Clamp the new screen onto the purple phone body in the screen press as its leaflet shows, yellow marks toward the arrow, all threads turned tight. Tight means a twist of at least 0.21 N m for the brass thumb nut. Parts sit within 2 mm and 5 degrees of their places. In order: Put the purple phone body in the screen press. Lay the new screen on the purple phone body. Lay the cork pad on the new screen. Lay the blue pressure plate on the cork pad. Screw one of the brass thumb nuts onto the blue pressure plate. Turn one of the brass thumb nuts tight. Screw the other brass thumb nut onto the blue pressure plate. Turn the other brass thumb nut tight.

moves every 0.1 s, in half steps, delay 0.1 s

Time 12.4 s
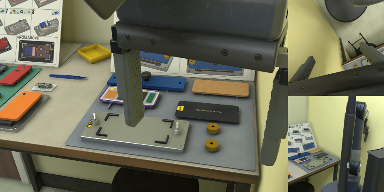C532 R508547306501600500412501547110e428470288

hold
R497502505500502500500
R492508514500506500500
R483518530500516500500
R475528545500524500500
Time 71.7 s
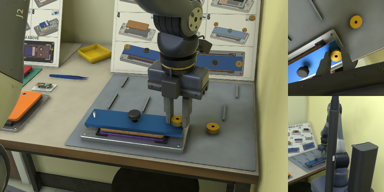C532 R511606391500600501589500455025e474484350

hold
hold
R500500500
R500500500500492500500
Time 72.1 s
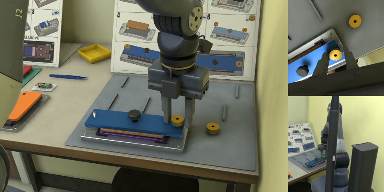C532 R511606391500600501589500455036e474483349

R500500500500454500500
R500498500501412498500
R500498500501394498500
R499498497500390500500
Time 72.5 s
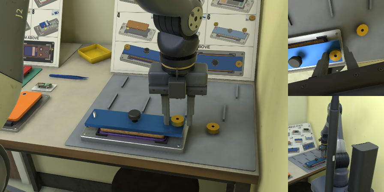C532 R511606391501600501600499507036e473483349

R499500497500390500500
R500500500500390500500
R500500500500390500500
R501498498500392500500
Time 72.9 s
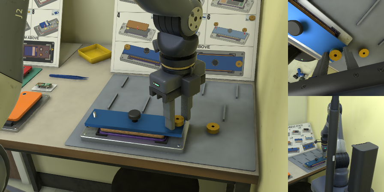C532 R511606391501600501562499579036e474484349

R499498497501390498500
R498498499501392498500
R498500499498392499500
R500500500498390499500
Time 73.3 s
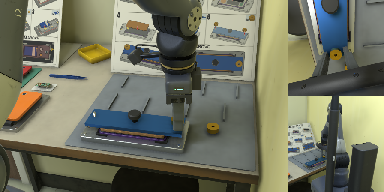C532 R511606391501600501483499599036e473483349

R501500498500392500500
R501498498500390500500
R499498497500390500500
R498498499500388500500
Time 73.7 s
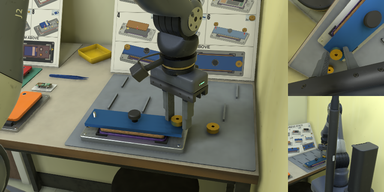C532 R511606391501600501416500555036e473483349

R500500500500390500500
R500500500500392500500
R499500497500390500500
R499498497501390498500
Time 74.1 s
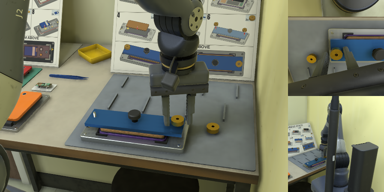C532 R511606391500600501403500476036e474484349

R501498498501390498500
R500500500498392499500
R500500500498392499500
R498500499500390500500
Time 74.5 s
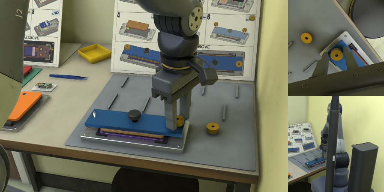C532 R511606391500600501453501412036e474484350

R499498497500392500500
R499498497500396500500
R500500500500424500500
R500502500500456500500
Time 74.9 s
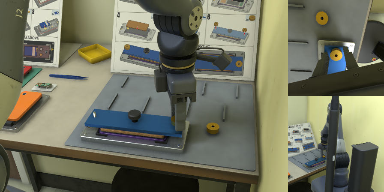C532 R511606391500600500523500403036e474484350

R499500497502480501500
hold
hold
R500500500501502498464
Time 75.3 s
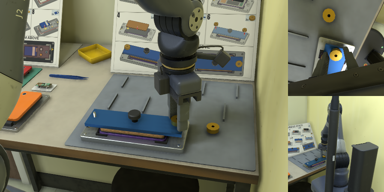C532 R511606391500600501532501405036e474484349

hold
R500498500500500500500
hold
R501498498500508500500
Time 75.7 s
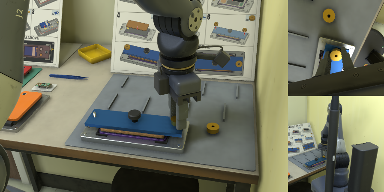C532 R511606391500600501531501405025e474484349

R500498500500546500500
R500498500500588500500
R500498500500606500500
R500498500500610500500
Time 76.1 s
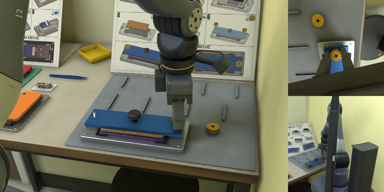C532 R511606391501600501477501403025e474484349

R500498500500610500500
R500498500502612501500
R500498500502610501500
R500498500502612501500
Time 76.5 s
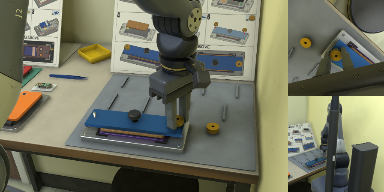C532 R511606391501600501413501452025e474483349

R502498501502612501500
R502498501502610501500
R502498501502610501500
R502498501502612501500
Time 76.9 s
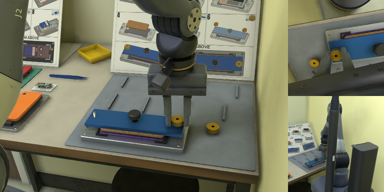C532 R511606391501600501405501532025e473484349

R502498501502612501500
R502498501502610501500
R503498502503612499500
R503498502503610499500
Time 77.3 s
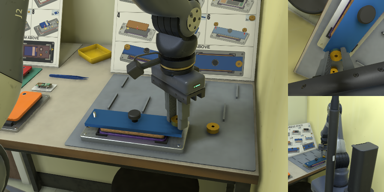C532 R511606391501600500460500592025e473484350

R504498500503612499500
R504498500503612499500
R503498499503612499500
R503498499503612499500
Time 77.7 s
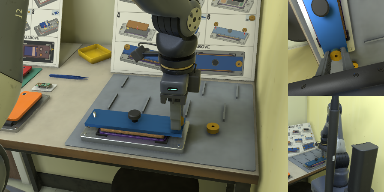C532 R511606391500600500542500591025e474484350

R503498499501610498500
R503498499501610498500
R504498497501610498500
R504498497501612498500
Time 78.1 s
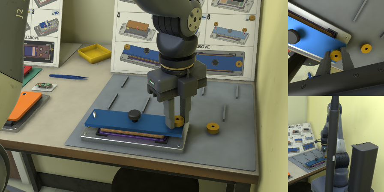C532 R511606391500600500596500529025e474484350

R502498497501610498500
R502496497500604500500
R501496498500564500500
R501496498501524498500
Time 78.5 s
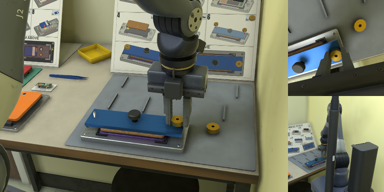C532 R511606391500600501593500462025e474484350

hold
hold
R501496498500498500511
hold
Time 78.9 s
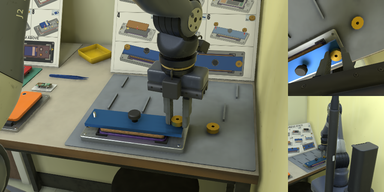C532 R511606391500600501592500461027e474484350

hold
R499500497
R499500497500494500500
R499500497500454500500
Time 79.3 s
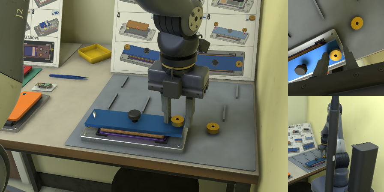C532 R511606391500600501593500463036e474484349

R498500499500412500500
R500500500501394498500
R500500500501390498500
R499498497500392500500
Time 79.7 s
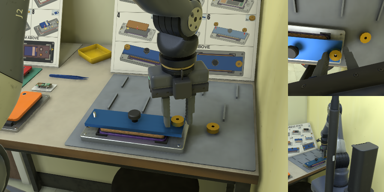C532 R511606391501600501594499534036e474484349

R499498497500392500500
R500498500500390500500
R500500500500388500500
R500500500500390500500
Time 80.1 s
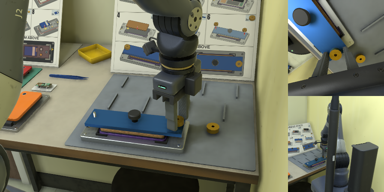C532 R511606391501600501538499592036e474484349

R499500497500392500500
R499498497500390500500
R501498498501390498500
R500498500501390498500
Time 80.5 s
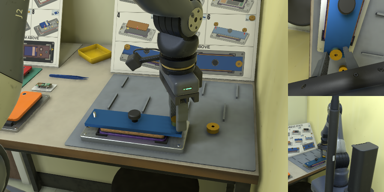C532 R511606391501600502459499591036e474483349

R498500499498390499500
R498500499498392499500
R501500498500390500500
R501498498500390500500
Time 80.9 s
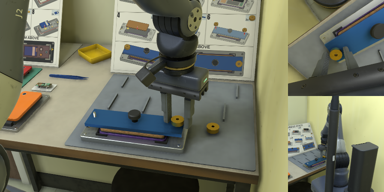C532 R511606391501600501405500530036e474484349

R500498500500392500500
R498498499500390500500
R499500497501390498500
R499500497501390498500
